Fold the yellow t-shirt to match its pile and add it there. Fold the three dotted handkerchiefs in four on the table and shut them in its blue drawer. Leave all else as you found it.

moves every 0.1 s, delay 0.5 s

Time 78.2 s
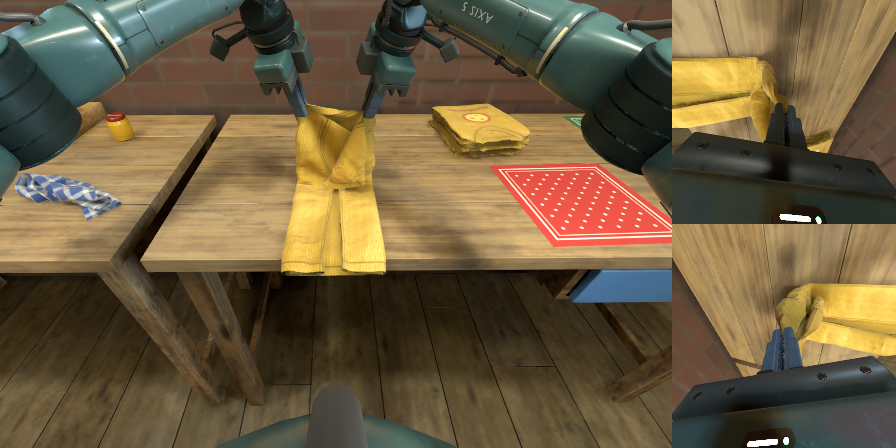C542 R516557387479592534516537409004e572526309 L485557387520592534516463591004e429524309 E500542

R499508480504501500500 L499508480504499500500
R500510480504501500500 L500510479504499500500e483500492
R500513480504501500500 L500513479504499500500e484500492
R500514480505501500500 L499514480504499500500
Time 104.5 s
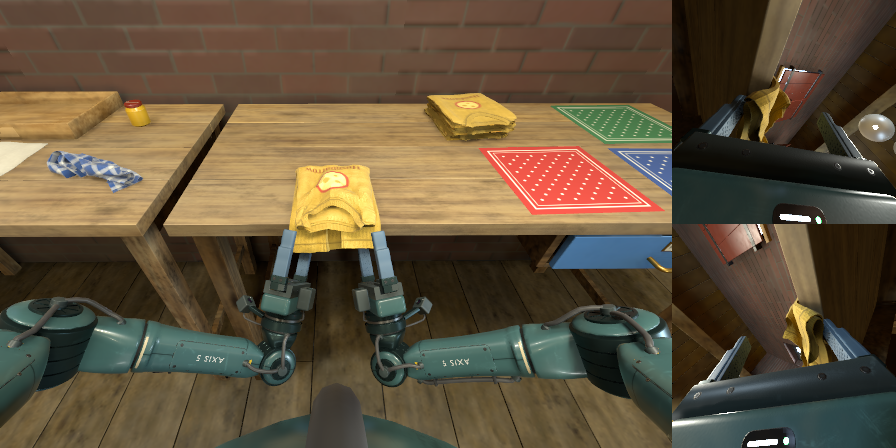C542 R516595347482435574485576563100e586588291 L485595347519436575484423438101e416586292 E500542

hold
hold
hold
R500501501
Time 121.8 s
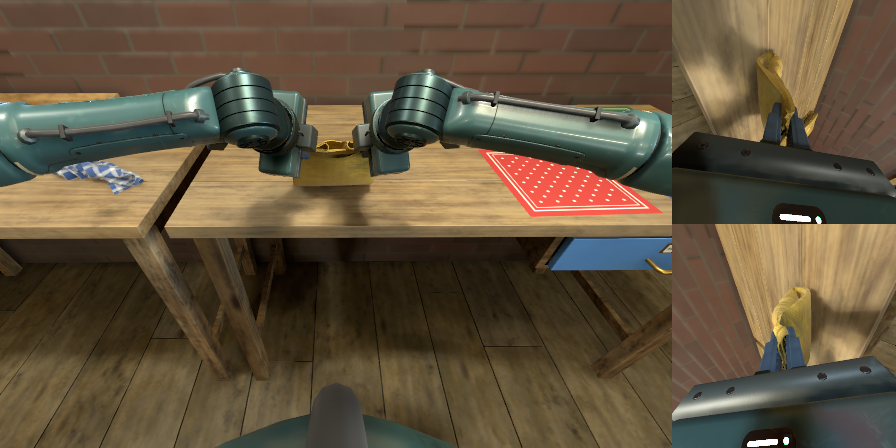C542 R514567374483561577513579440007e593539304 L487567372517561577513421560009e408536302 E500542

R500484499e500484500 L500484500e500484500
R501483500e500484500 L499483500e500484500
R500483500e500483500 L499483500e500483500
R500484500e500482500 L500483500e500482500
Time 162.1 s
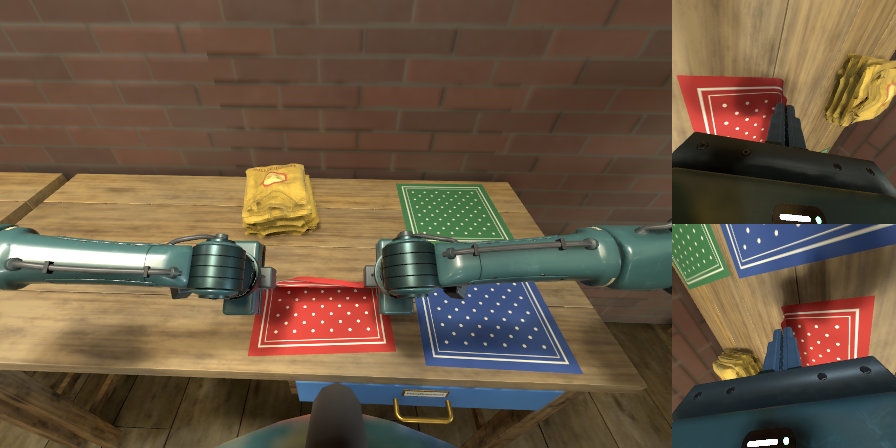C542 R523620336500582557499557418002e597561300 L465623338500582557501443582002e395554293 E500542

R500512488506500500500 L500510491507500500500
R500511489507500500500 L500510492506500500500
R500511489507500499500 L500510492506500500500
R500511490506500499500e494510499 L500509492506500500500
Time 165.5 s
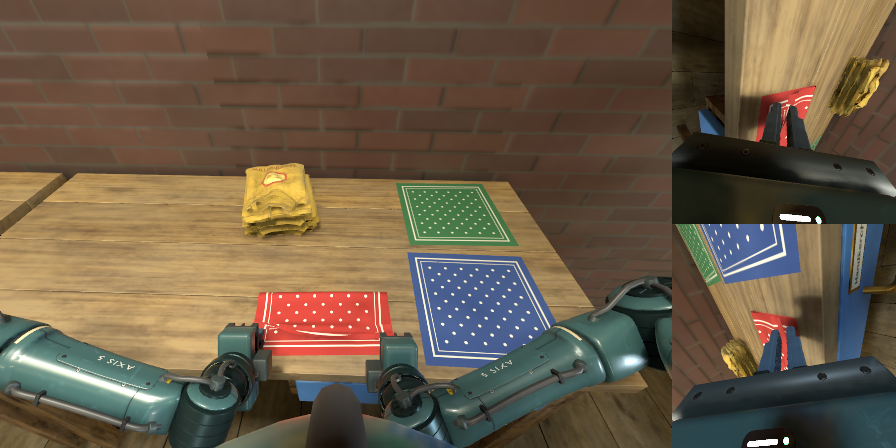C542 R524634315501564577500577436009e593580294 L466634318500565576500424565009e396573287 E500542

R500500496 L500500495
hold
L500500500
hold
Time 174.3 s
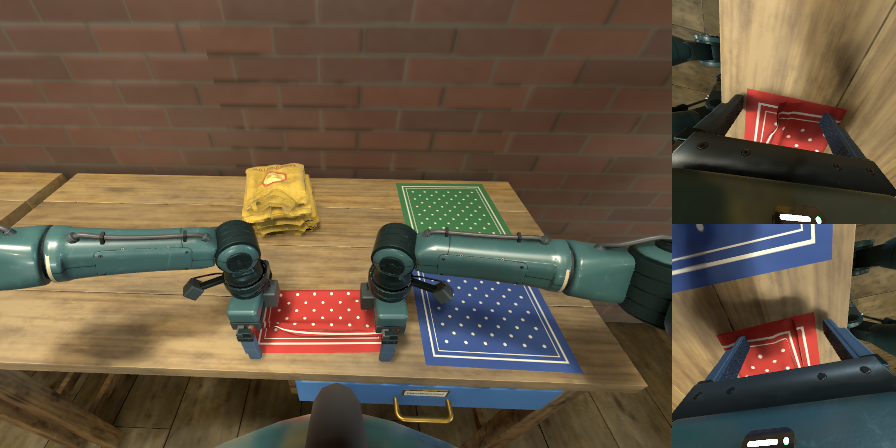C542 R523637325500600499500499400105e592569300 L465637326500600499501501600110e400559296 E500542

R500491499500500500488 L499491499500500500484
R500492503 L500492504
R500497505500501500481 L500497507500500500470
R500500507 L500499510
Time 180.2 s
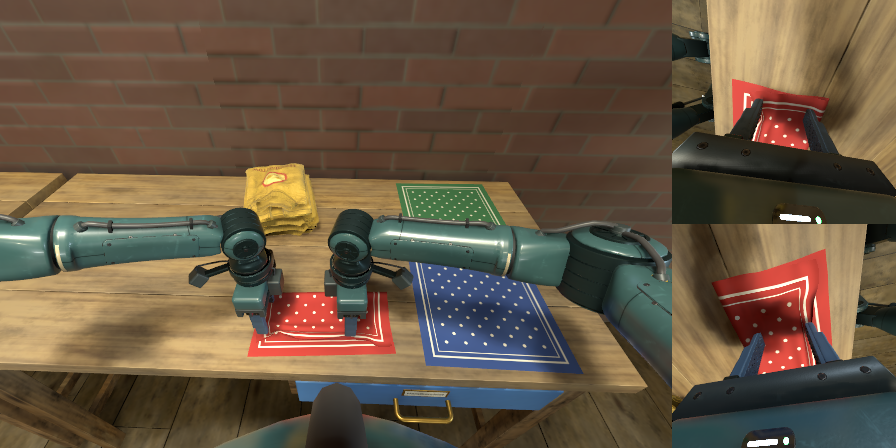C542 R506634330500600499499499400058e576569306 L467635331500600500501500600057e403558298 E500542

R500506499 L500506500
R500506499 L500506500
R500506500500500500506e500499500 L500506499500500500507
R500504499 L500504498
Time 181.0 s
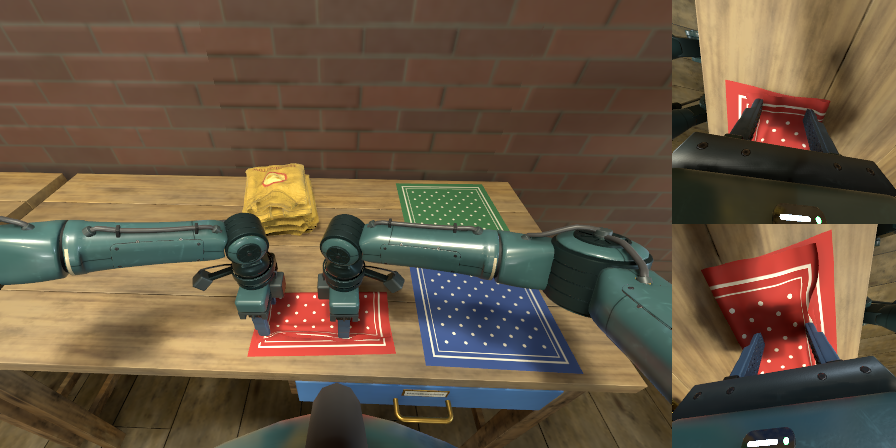C542 R504637331500600500499500400062e574571306 L467638332500600500501500600061e403560299 E500542

R501503496499500499506 L499503496499500500506
R501503496 L499503496
R501503496499500500506 L499503496499500500506
R501503495 L500503495e500498501
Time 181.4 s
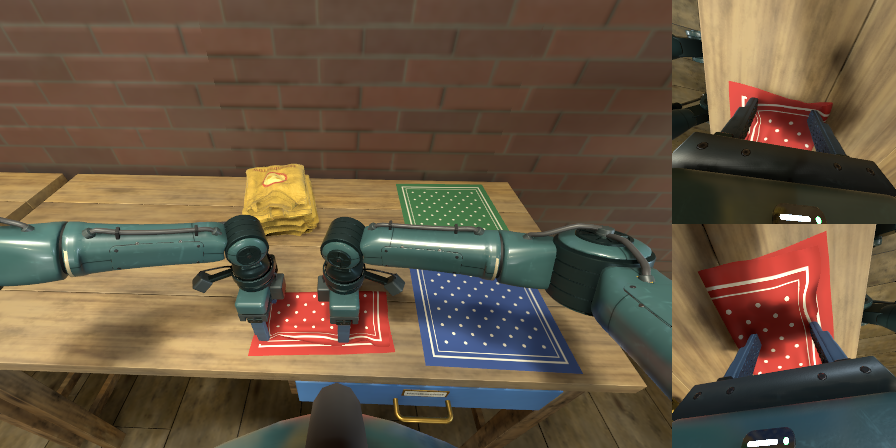C542 R504637329499600500499500400075e575570306 L467638330500600501500499600076e403560298 E500542

R501503496499500500505 L500503496499500500506
R500503496 L500503495
R500503496499501499506 L499503496499500500506
R501503495 L499503495
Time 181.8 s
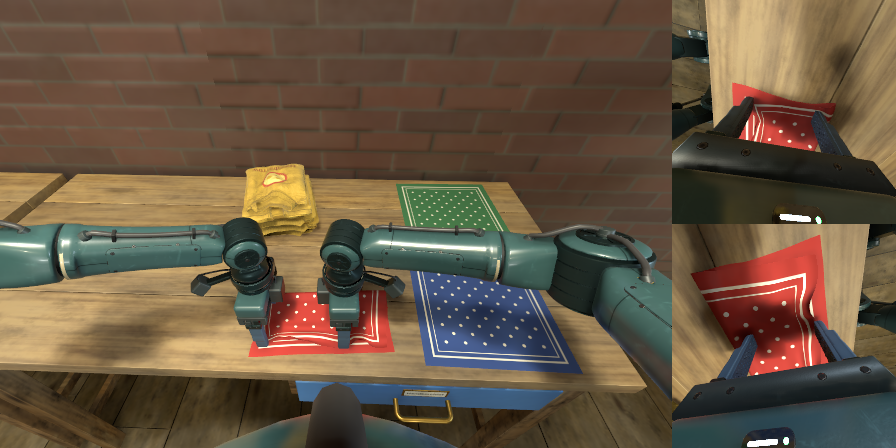C542 R504637328499600501500501400087e575571306 L467638329500600500500500600088e402560298 E500542

R501503496 L499503496
hold
L499502497
R500498498 L499498498
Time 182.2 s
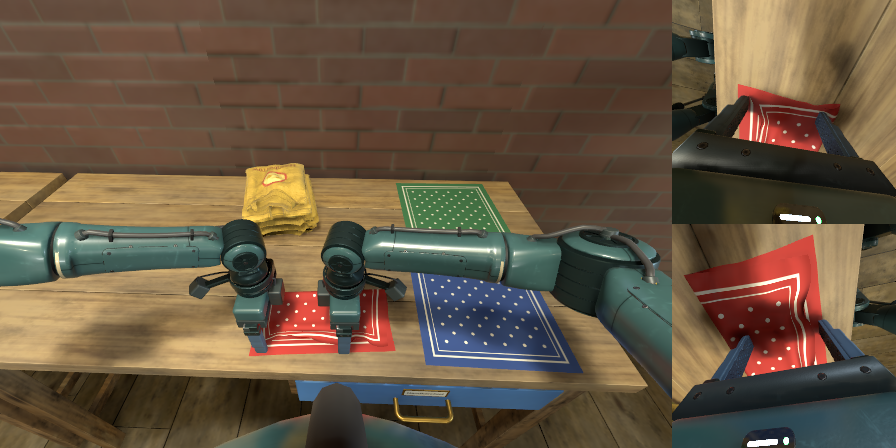C542 R504637326500600501499501400098e576571305 L467638327500600501500499600100e402559298 E500542

R501493498 L500493499
R500490500 L500489500
R501488501500500500487 L499488500500500500487
R509484501 L494484502
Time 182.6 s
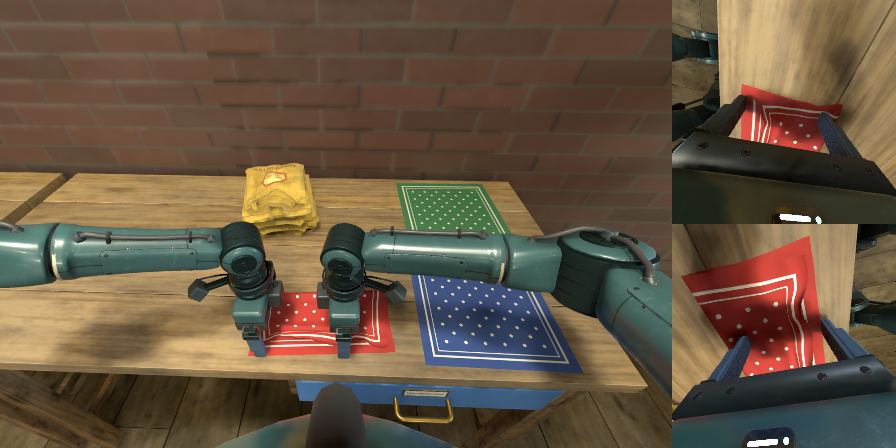C542 R504637326500600501499501400098e576571305 L467638326500600500500500600100e402559297 E500542

R517480502500500500478 L490479505500500500476
R520478503 L488477507
R520478503499500500483 L487478506500500500481
R520479503 L486478506
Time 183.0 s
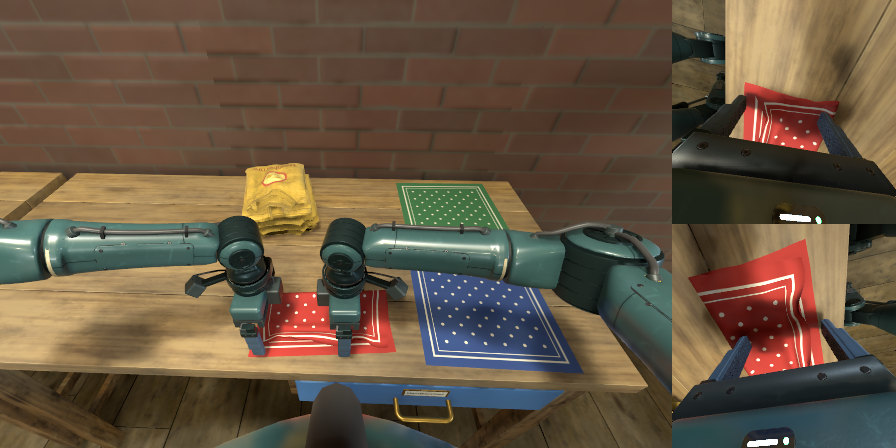C542 R505633325500600500499500400095e577569306 L467634326500600500500500600097e401557297 E500542

R519480503e517486497 L488480505
R511488502 L493487503
hold
R500500500
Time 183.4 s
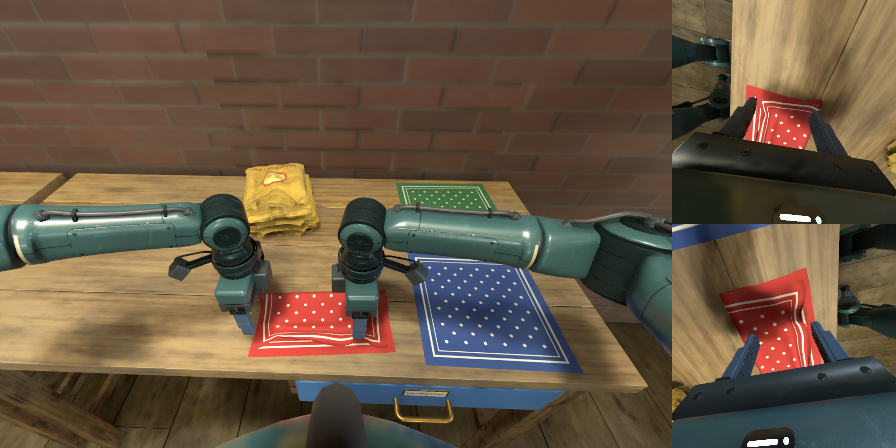C542 R514622327500600500499500400060e585564305 L461623329500600500500500600060e396552295 E500542

hold
B502500500
B510501500
B524503500
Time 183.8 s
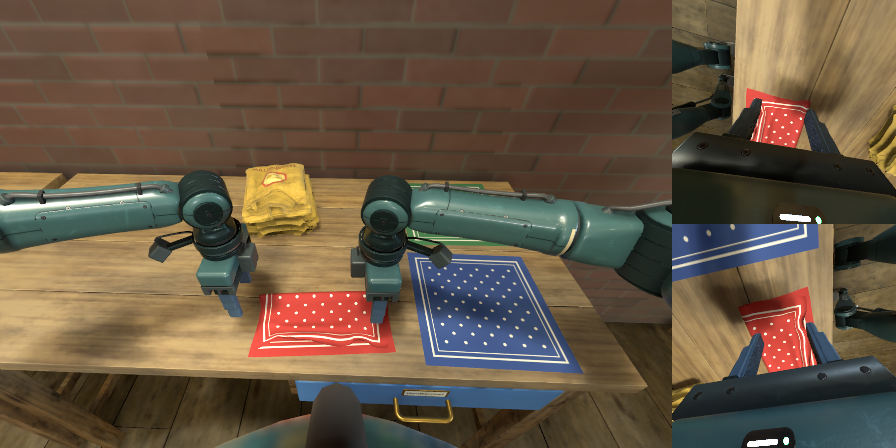C542 R518618327500600499499499400060e589561304 L458618330500600500500500600060e394549293 E500542

B535504500
B536503500
B526502500
hold
hold
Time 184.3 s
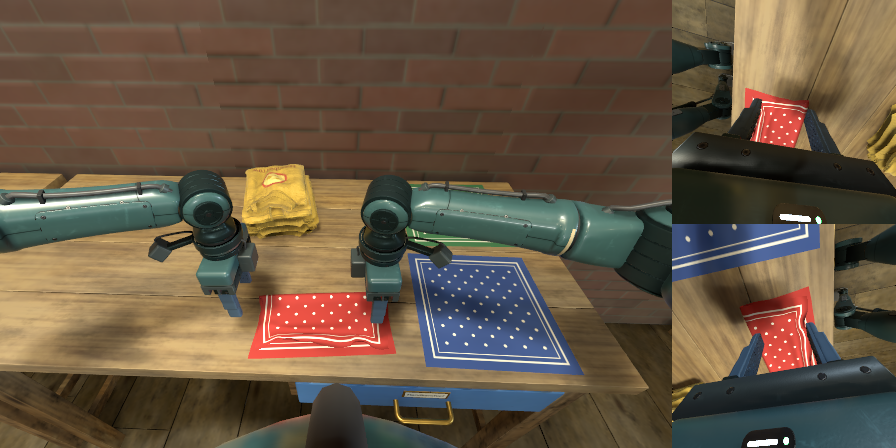C542 R518618328500600500499500400060e589561307 L458618330500600500500500600060e394550296 E500542

hold
hold
hold
hold
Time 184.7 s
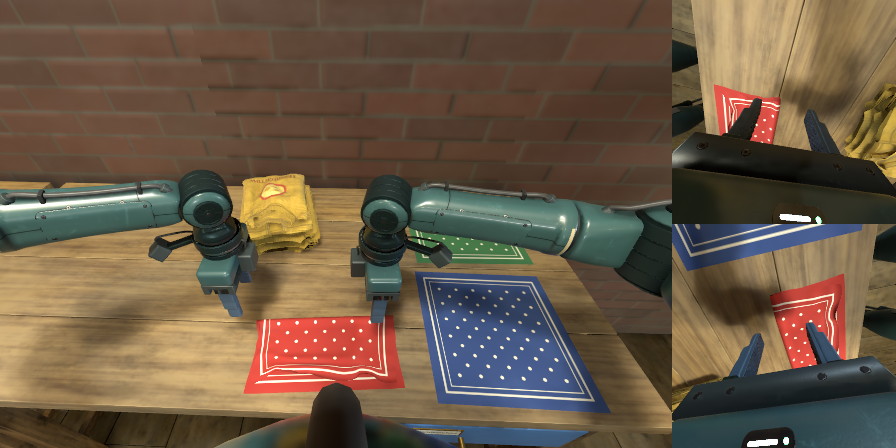C542 R518618327500600499499499400060e589560303 L458618330500600500500500600060e394549292 E500542

R494500503499493501497 L499500491501493500497
R489500506498485501500 L499500483502486499500
R486500506498483501500 L498500481502484499497
R486500506498483501494 L498499481502484499494
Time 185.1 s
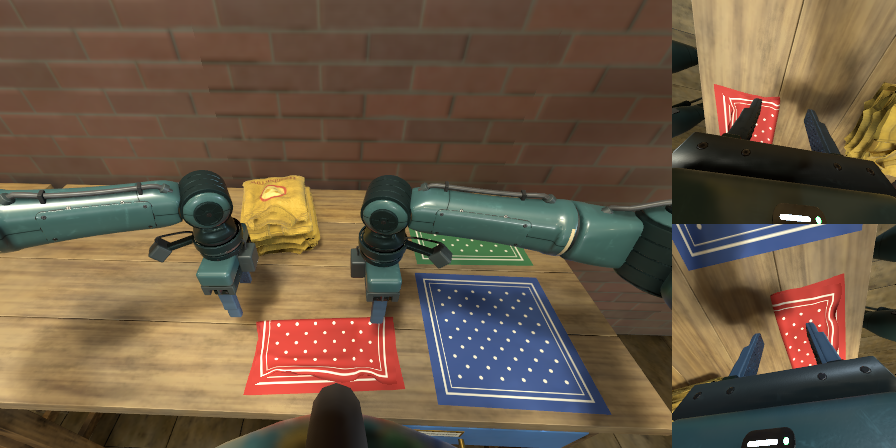C542 R518618327500600499499499400060e589561304 L458618330500600500500500600060e394549293 E500542

R487500506498483501500 L499500482502484499500
R486500505498483501497 L499500483501484499497
R485500504499483501500 L499500484501484499500
R485500503499484501497 L499500485502484499497
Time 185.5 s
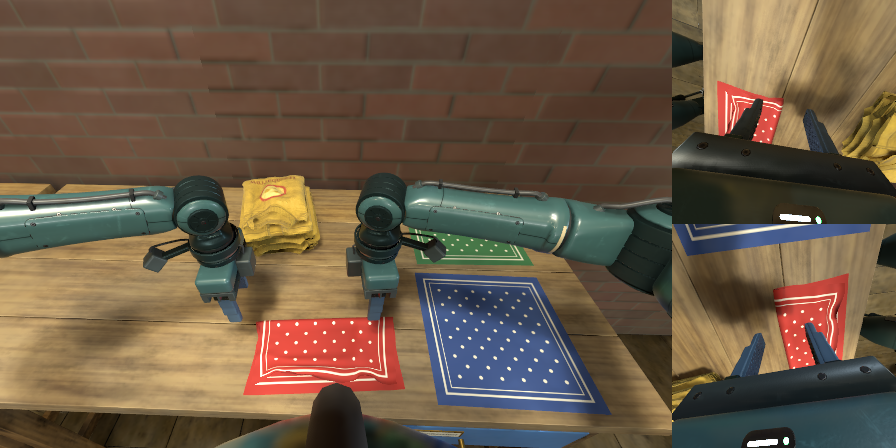C542 R515618329499600497514497401057e585561306 L458618325501600502487498599054e391550290 E500542

R485500503498484502500 L499500485502484499500
R484500503498483502497 L499500487501484500497
R483500502498483501500 L499501489501485500500
R483500501498483501500 L500501490502485499500e497499497
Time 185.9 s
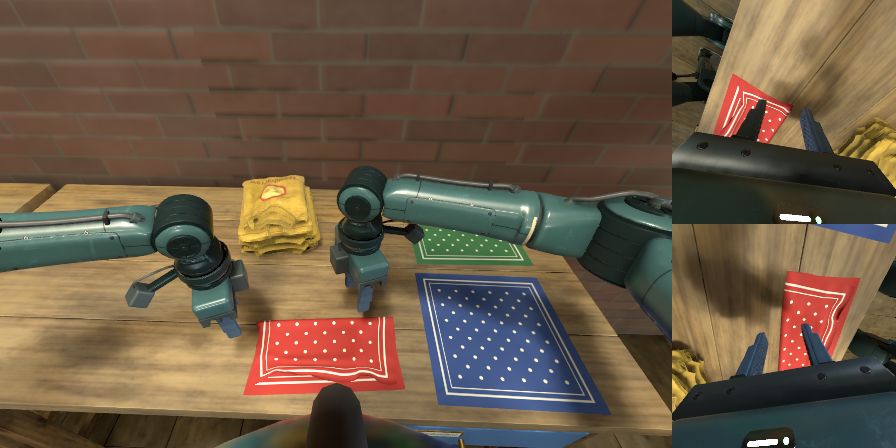C542 R508618331499600494539495408048e578560308 L457618317502600506462495593048e387551286 E500542

R483501500498484502500 L500500490502484498500
R483501500499485502500 L501501491501484498500
R482502500499486502500 L502502492501484498500
R481503500499486502500 L503503492501485498500
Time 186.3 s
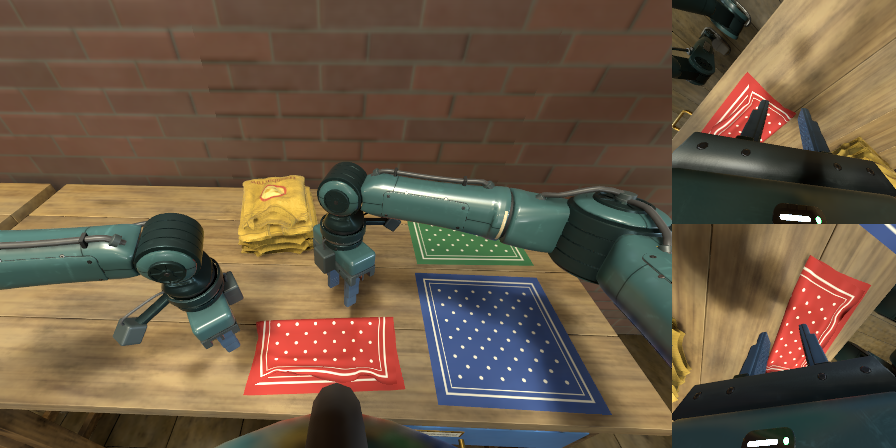C542 R501618332499600491562494422042e570560309 L457618311501600509441493580042e385552284 E500542

R481505498499485502500 L503505492501485498500
R481506497499485502500 L505506492501485498500
R480506497499485502500 L506506493500484498500
R480507497499485502500 L506506493500484498500
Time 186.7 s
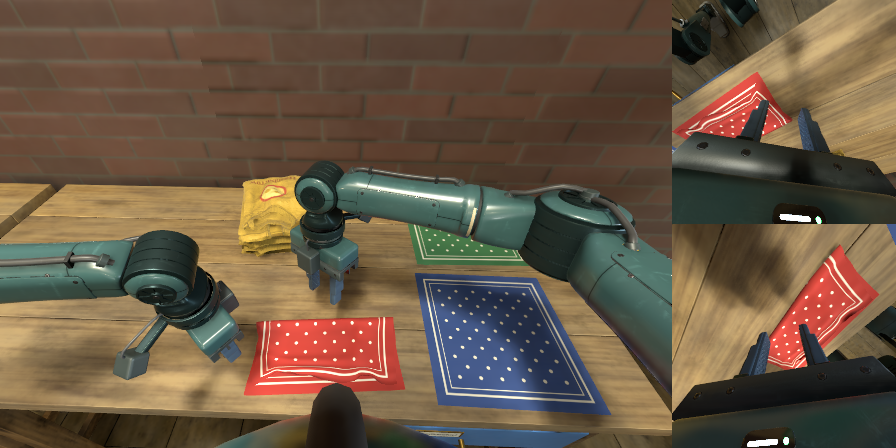C542 R494619332499599488579493439042e562561310 L457619307501599512423493563042e385553283 E500542

R479508496499485502500 L507507494501485498500
R478508496499485502500 L508508494501485498500
R478508495499486502500e476500496 L508509495501484498500
R478509494499486503500 L509509496501484498500e509509507
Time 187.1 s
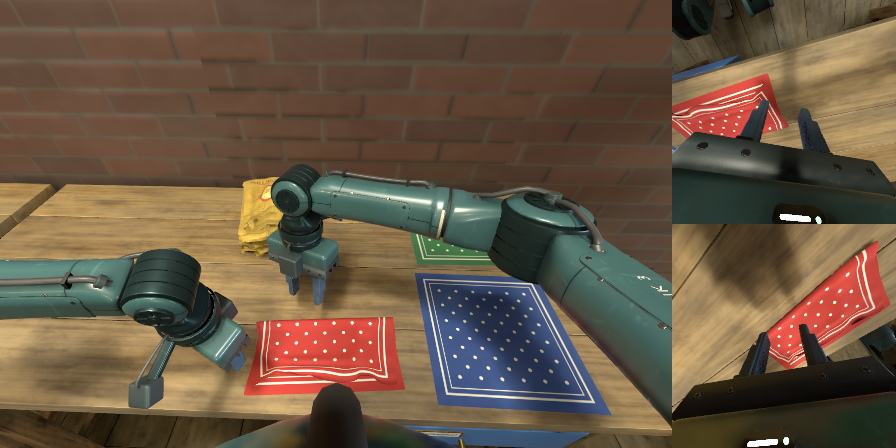C542 R485621332499599486591495459042e553562310 L459621304501599514410495543042e386556283 E500542

R478509494499485503500 L509509497501485498500
R479508494499486502500 L508509498501486498500
R487505496499492501500 L505506499501491499500
R496502498
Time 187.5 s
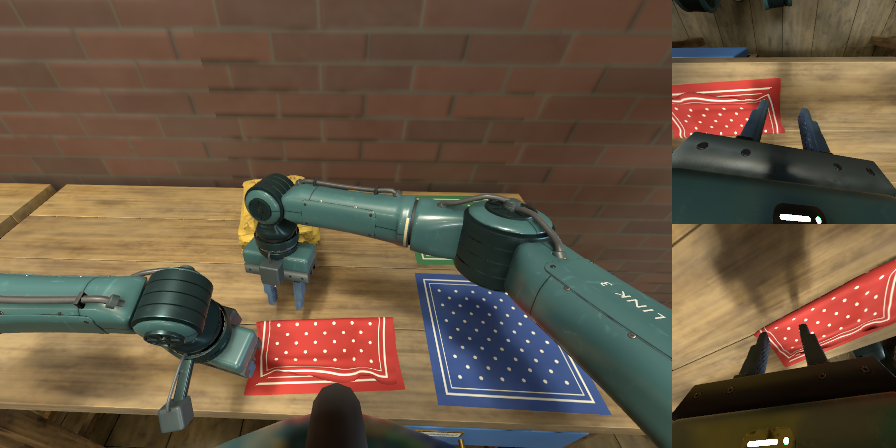C542 R474625329500599484599497484042e543563308 L463625301500599516401498517042e388561285 E500542

R500500500
hold
hold
hold
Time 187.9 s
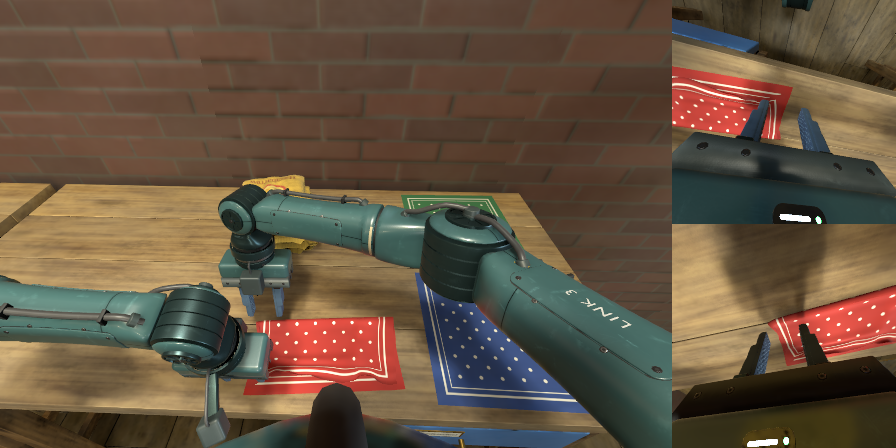C542 R466628327501598483600500503042e533564305 L466628300500598517400500497042e392565287 E500542

hold
L500499499
hold
hold
hold
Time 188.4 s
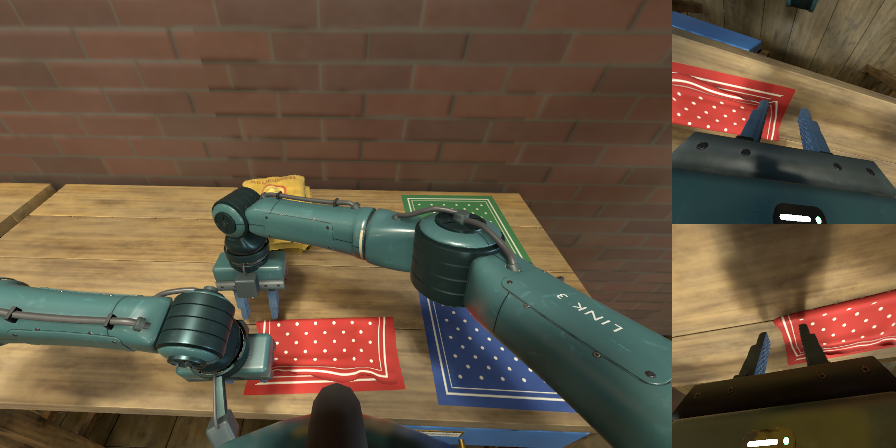C542 R466628327500598482600500503042e533564305 L466628300500598518400500497042e392565287 E500542

R501505498 L501506503
R501510496 L501511505
R501512496 L501512505
R501511497500499500503 L501511505
R501509498 L501510503
R501507498 L501508502
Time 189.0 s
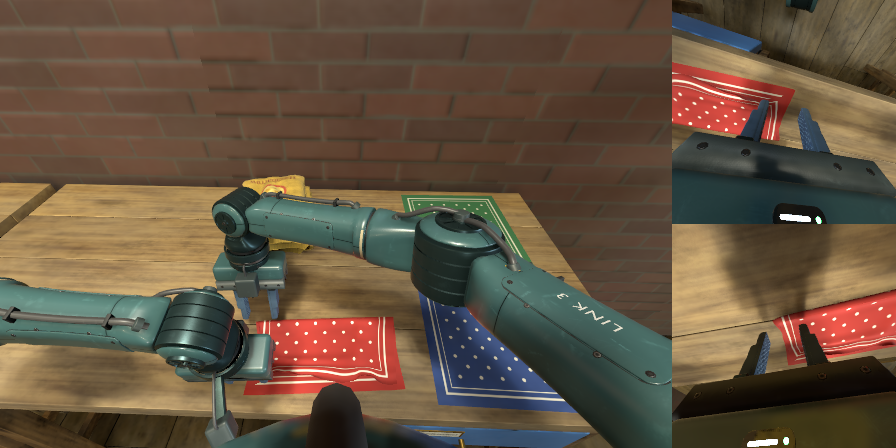C542 R466629327500598483600500502042e533564305 L466629300499598518400500497042e392565287 E500542

R500506499 L501506501
R500506500 L500506500
R500505500 L500505500
R500504500 L500504500
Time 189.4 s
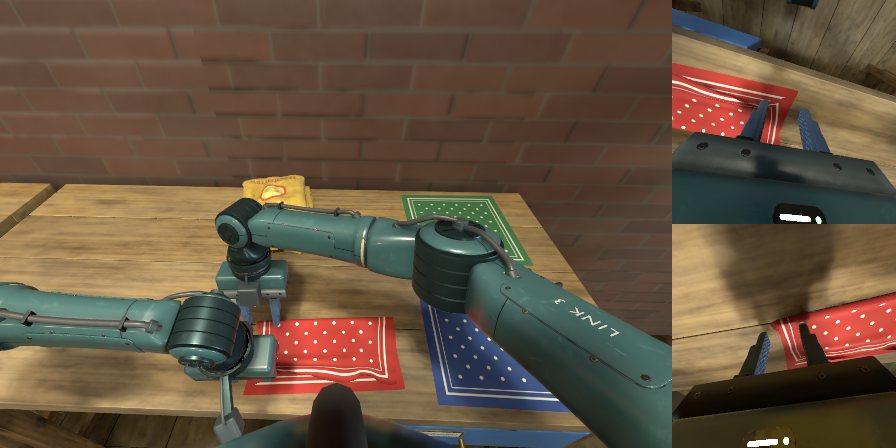C542 R467633325500598482600500503045e534567304 L467633302499598518400500497042e393567287 E500542

R500503500 L500503500
R500503500 L500503500
hold
hold
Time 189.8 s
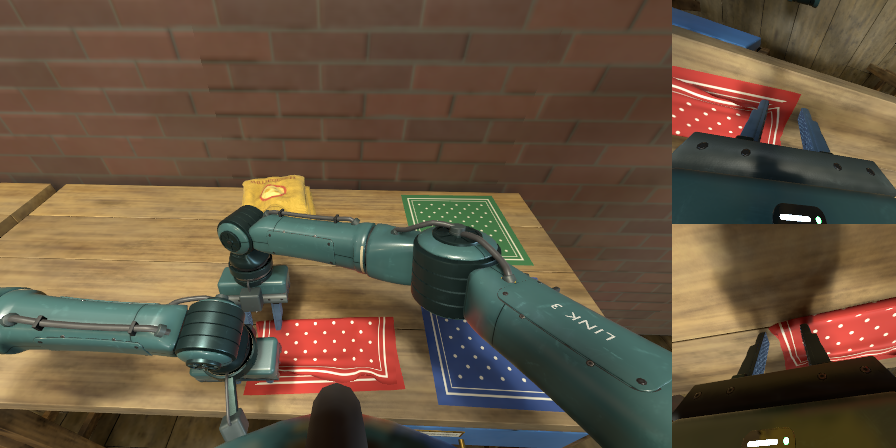C542 R467636325501598482600500503045e533568303 L467636302499598518400500498042e394569287 E500542

hold
L500501501
L500502502
hold
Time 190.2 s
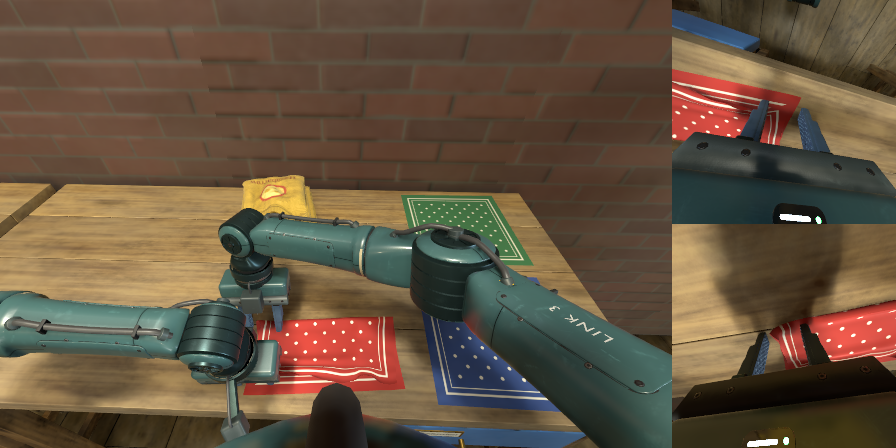C542 R467637325501598483600500503045e533569303 L467638302500598518400500498042e394569287 E500542

R500502500500500501495 L500503502500500500497
R501502500 L500503502
R502502500500500500494 L501503502500499501493
R502502500
R502502500500500500495 L501503501500500501492
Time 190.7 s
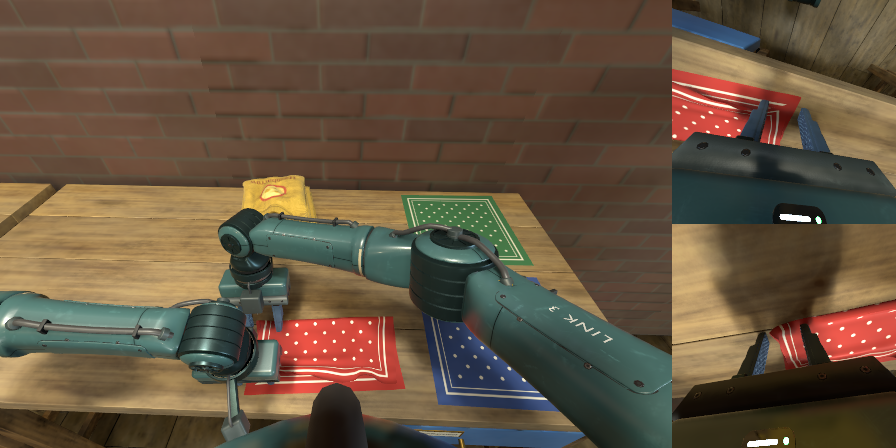C542 R467637325501598483600500503045e533569303 L467638303500598518400500498042e394569287 E500542

R503502500 L501503501
R503502500499500501496 L501503500500500500495
R503502500 L502503500
R503502500500500500496 L502503500500499501496
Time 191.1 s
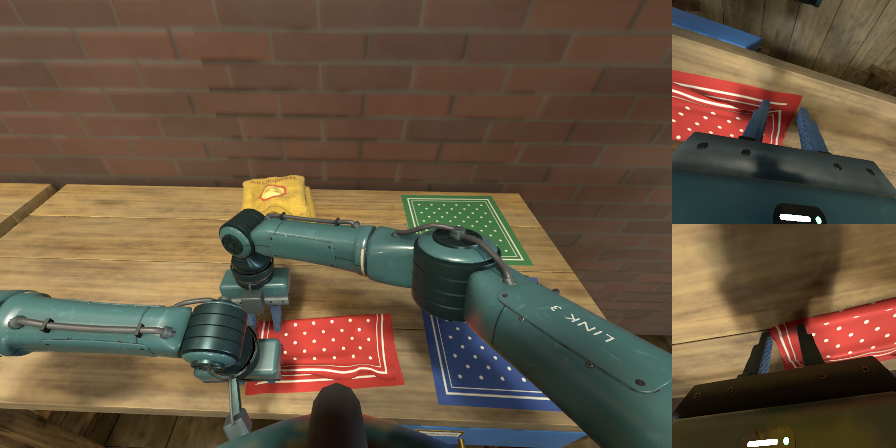C542 R467637325501599483600500503035e534569304 L468638303500598518400500497035e394570288 E500542

R503503501 L502503500
R503503501500501500495 L502503500500500501496
L502503500
R503502500500500500496 L502503500499500500496
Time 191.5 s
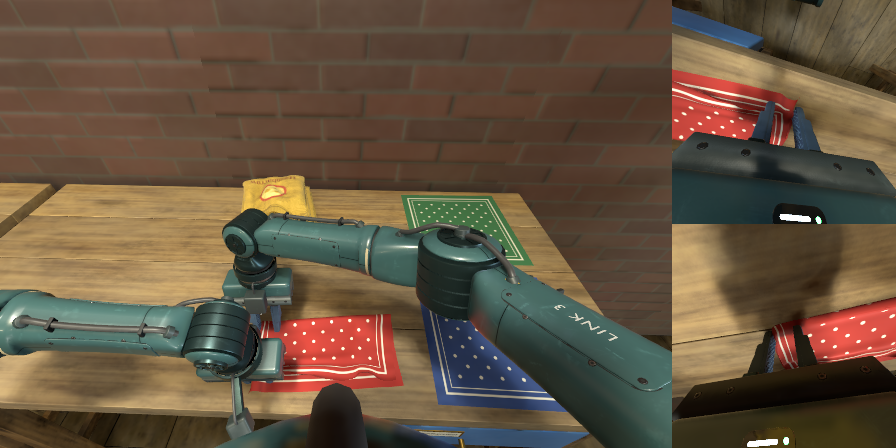C542 R468636325500598483600501503026e535569304 L468638303500598518400501498026e395570288 E500542

R504502500 L502503500
R503503501500500500497 L502503500500500500496
R503503501 L502503500
R503502500499500500497 L502503500500500501497
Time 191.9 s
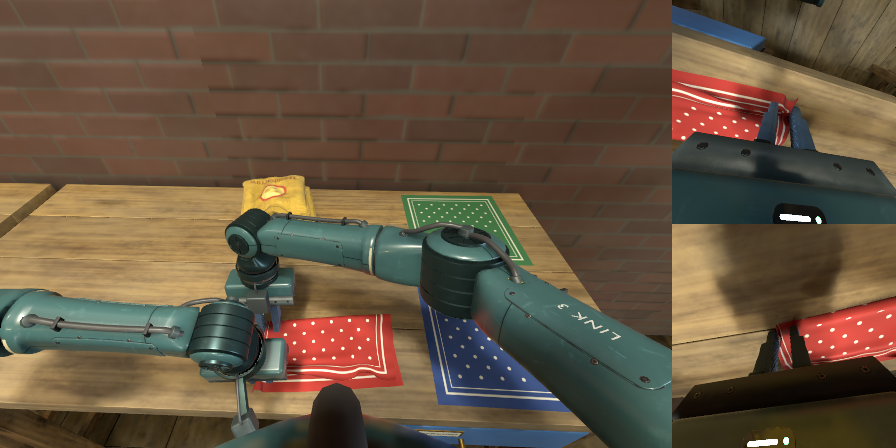C542 R469637325500599483600500503014e536569305 L470637303500598518400500497014e396570289 E500542

R504502501 L502503500
R503503500500500500495 L502503500
R503503500 L502503500
R503503500 L502503500
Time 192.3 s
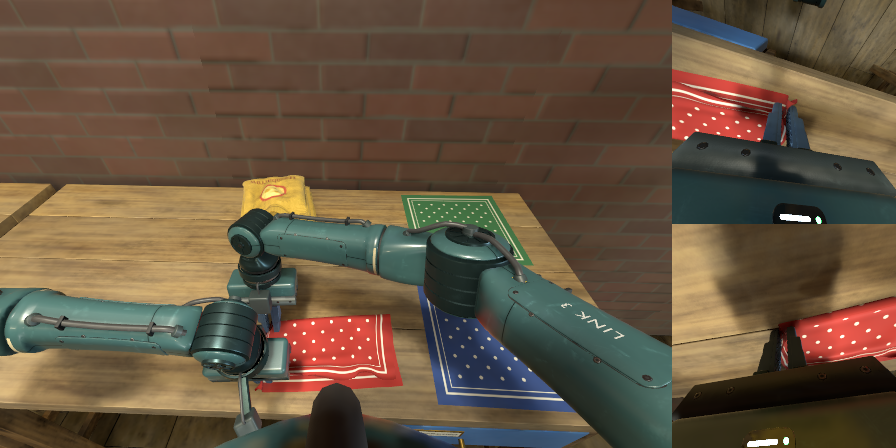C542 R470637325500599483600500503010e538569305 L470637303500598518400500497008e396571289 E500542

R503503501
hold
hold
hold
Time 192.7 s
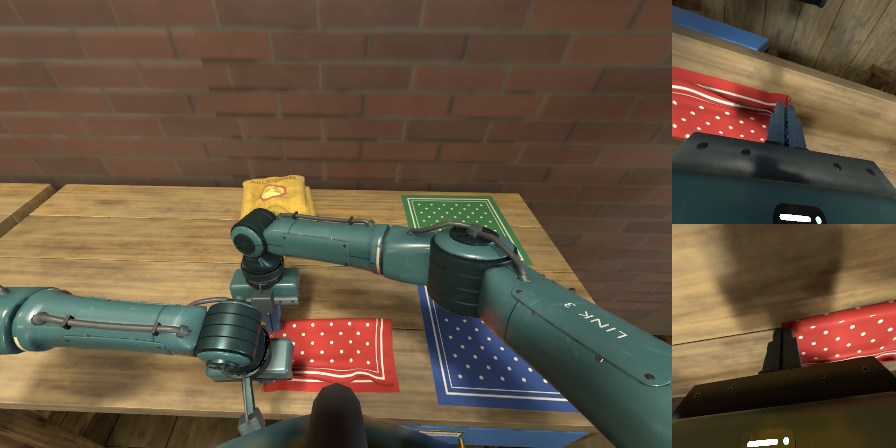C542 R471636325500599483600501503002e539569305 L472637303499598518400500497002e398571290 E500542

R505495500500500500500 L503496500499500501500e505496506
R508489500500500502500e514492507 L507488500499500502500
R509486500e517492506 L509485500500500502500
R510487500499501502500e518495504 L510487499500500502500
R510487500500501503500 L510488499500500503500
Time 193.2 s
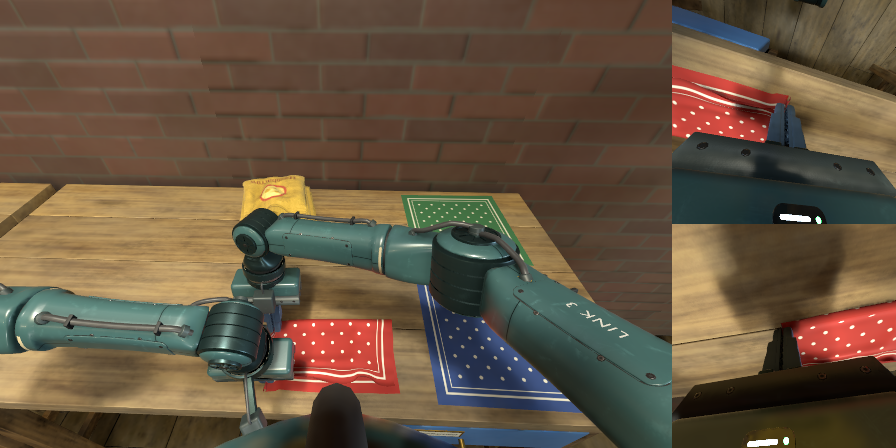C542 R472636325500599483600500503002e539569305 L472637303499598518400499497002e398571290 E500542

R511487500500500503500 L511488500500500503500
R512487500499500502500 L512488500500500503500
R512487500499501502500 L512487500500500503500
R513487500500501503500 L512487500500500502500
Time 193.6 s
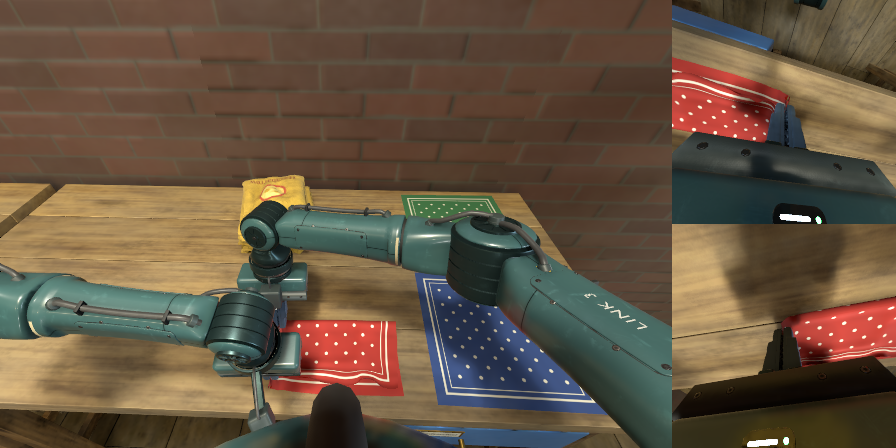C542 R476630325496598483600504502002e546567308 L476631303496598517400496497002e403569295 E500542

R514487500 L513487500500500502500
R514486500500500502500 L513486499500500503500
R514486500500500503500 L514486499500500503500
R514486500500500503500 L514487500500500502500
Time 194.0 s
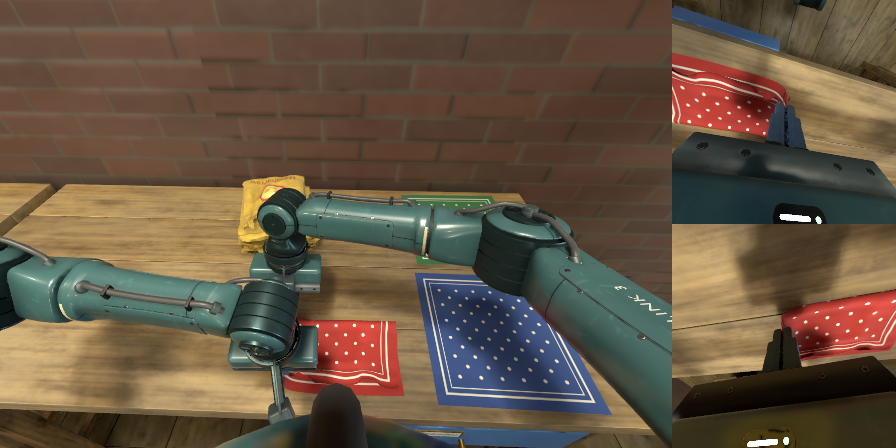C542 R481625325492598482600508501002e555565309 L481626303492598517400492497002e410568300 E500542

R514486500499501502500 L514487500500500502500e519485511
R515487500499501502500 L515487500500500503500e522478513
R516489500500500503500 L515489500500500503500e523478511
R515492499500500503500 L515492499500500502500e521479509
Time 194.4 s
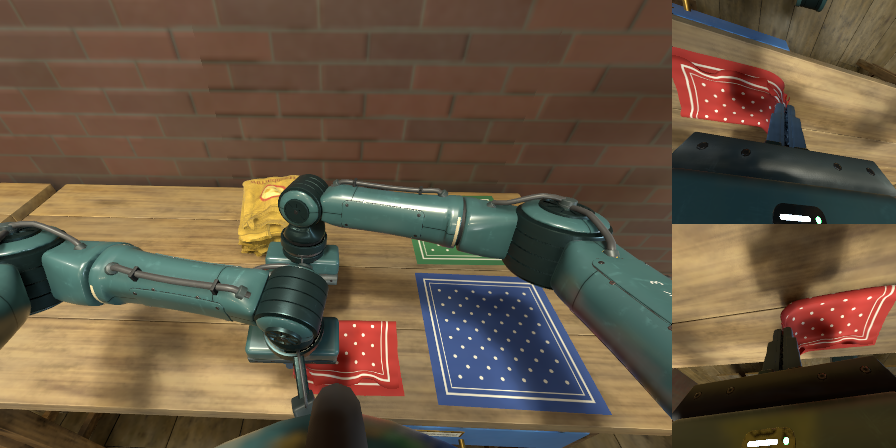C542 R487619325489598483599511501002e564563310 L487620303488598517401488497002e419567304 E500542

R515495499 L515494499500500502500
R515499500500501502500 L515499499500500503500
R515503500500501503500 L515503500500500502500
R515508500499500503500 L514507499500500502500
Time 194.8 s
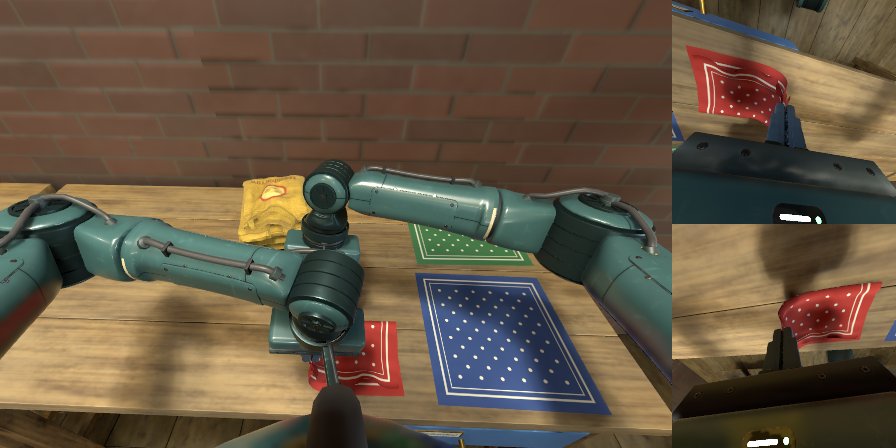C542 R494613325485597483599515500002e573561309 L493615303484597517401485497002e428559309 E500542

R515510500499500503500 L514510499500501502500
R515512499 L515512500500501502500
R515513500500501502500 L515512500500500503500
R515513500500501503500 L514512500
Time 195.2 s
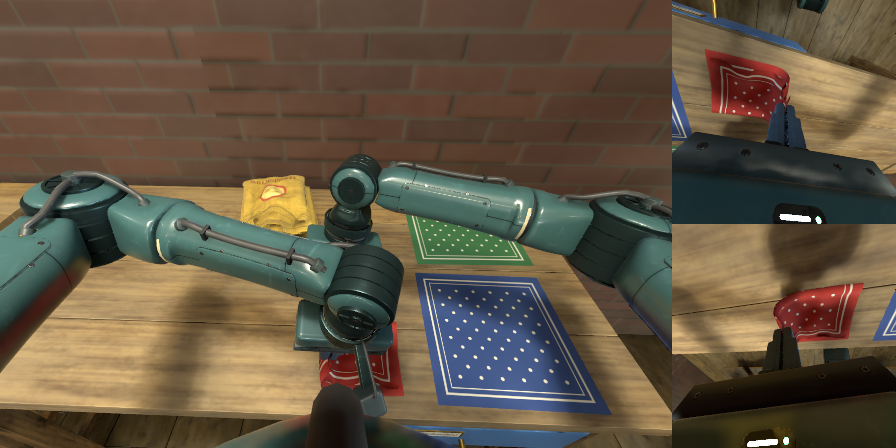C542 R500612325481597483598519499002e581562307 L500614302481597517402481497002e437556311 E500542

R514513499500500503500e516502492 L514513500500500502500
R514513500500500502500e514503492 L514513499500500503500
R514513500500501502500e513506491 L513513499
R513513499500501503500 L513512500500500502500
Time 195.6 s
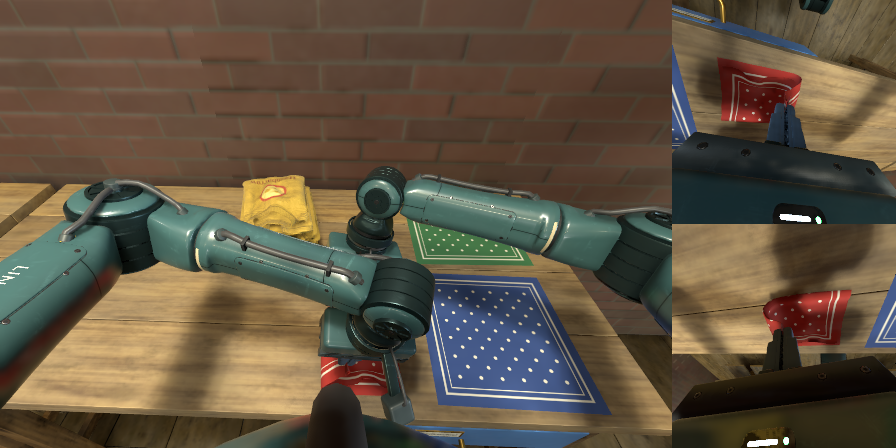C542 R507618325478596482597522499002e588565303 L506619302477596517403477498002e446559310 E500542

R512513500500500503500 L512512500500500502500
R512512500500500503500 L512512499500500502500
R511512500 L511512499500500502500
R511511500500501502500 L511511500500500503500
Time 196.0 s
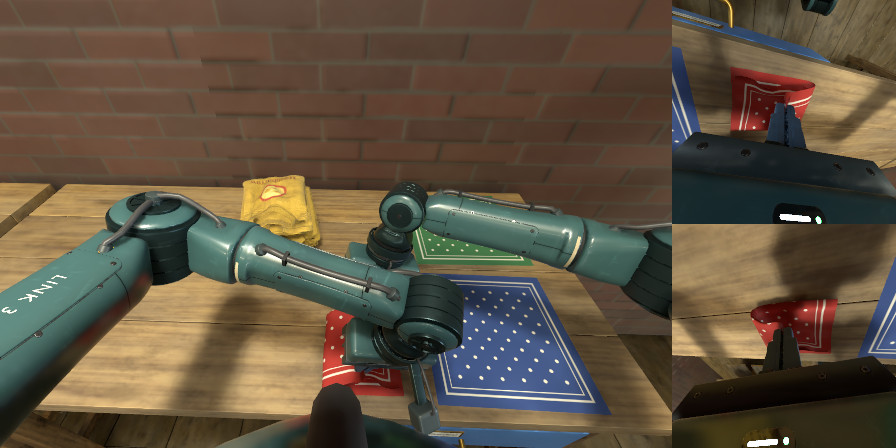C542 R513623325474595483596526498002e594567299 L512624302474595517404474497002e454562309 E500542

R511511500500501503500 L510511500500500503500
R509511500 L509511500501500502500
R508511499500500502500 L508510499501500502500
R505507500 L505506499
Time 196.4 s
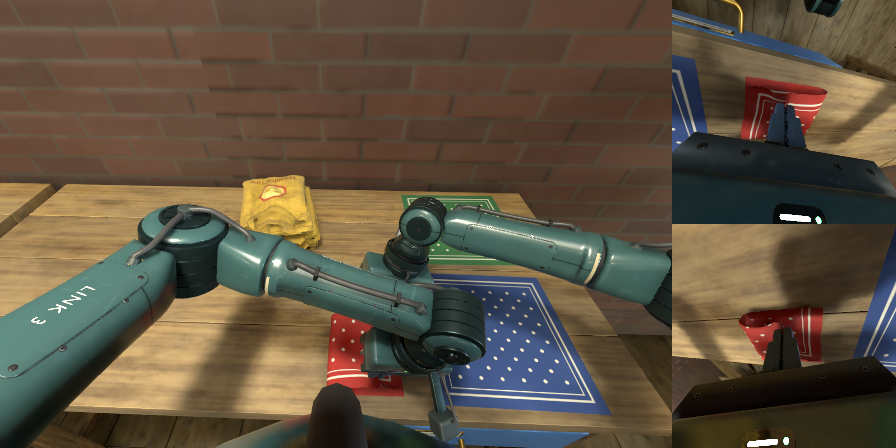C542 R519629325470594483595530498002e599569296 L518630302470594517405470497002e462565307 E500542

hold
hold
hold
R502499500 L502500501
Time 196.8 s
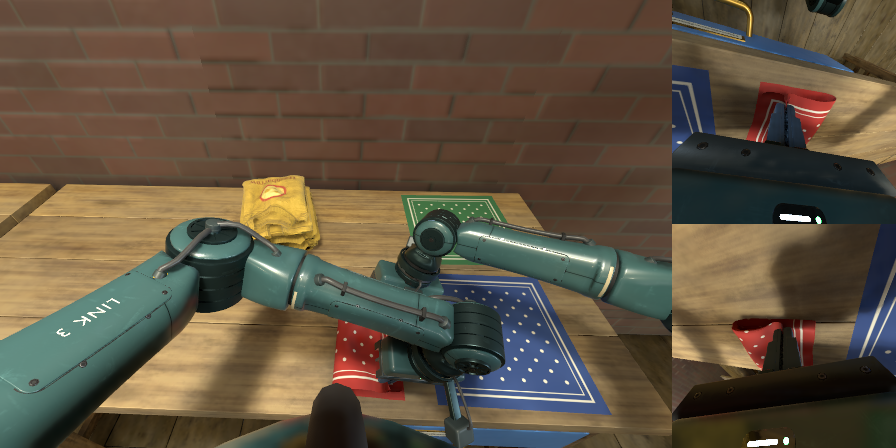C542 R523634325467593483594533497002e603571292 L522635302466592517406466497002e468567304 E500542

R504499500 L505500500
R506499500 L506499500
R506500499500500500512 L505499500499500500512
R503500499
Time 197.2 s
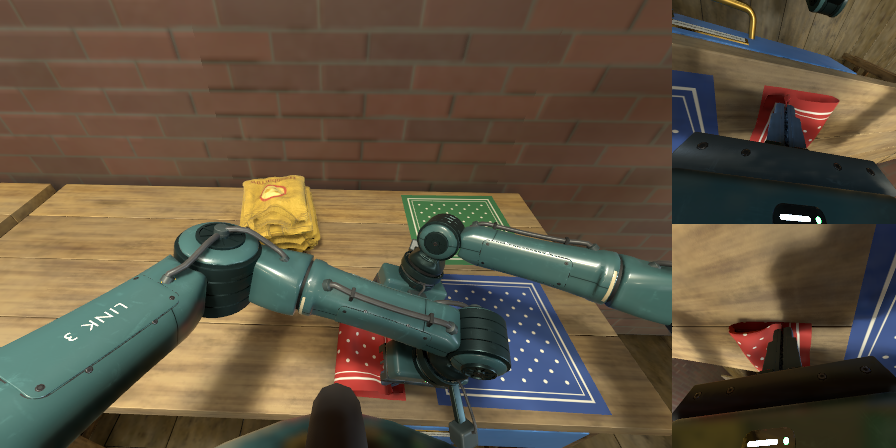C542 R524634325466593483594534497002e603572292 L522635302466592517406466497002e469568304 E500542

L501500499
hold
hold
hold
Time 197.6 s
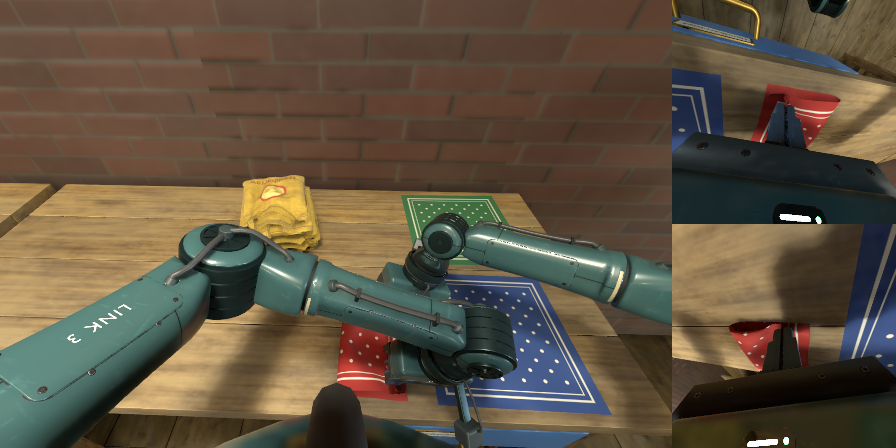C542 R526634325466593483594534497008e605571291 L525635302466593517406466497008e471568303 E500542

L501500500
R503500500 L504500500
R507500500 L507500500
R509500500 L508500500e508496498
R509499499 L508500500
R508499499 L508499500
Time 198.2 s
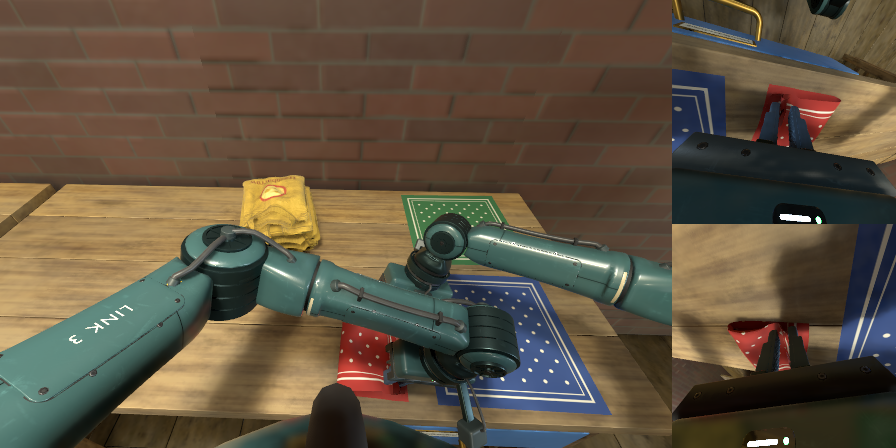C542 R526634325466593483594534497014e605571291 L525635302466593517406466497014e471568303 E500542

R507499500500500499506 L507499500501501499505
R503496500500500494500 L503496499500502493500
R498491501500501488509 L498492500499502488507
R495489501500501485500 L495489501499502485500
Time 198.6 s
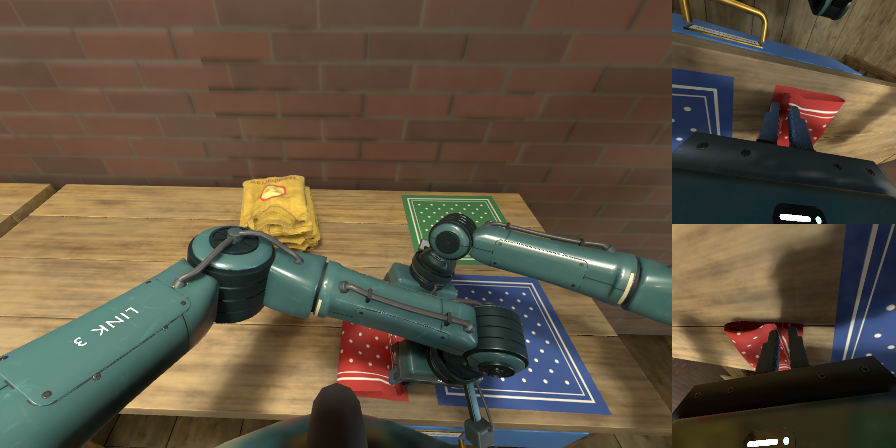C542 R529634325466593483594534497014e607571289 L528635302466592517406466497014e474567302 E500542

R495489501500500485506 L495489500500503485506
R496490500500500485500e478488520 L495489500500503485500
R495490501500500486508 L495490500499502486508
R491494501499500491500 L491494500499501492500
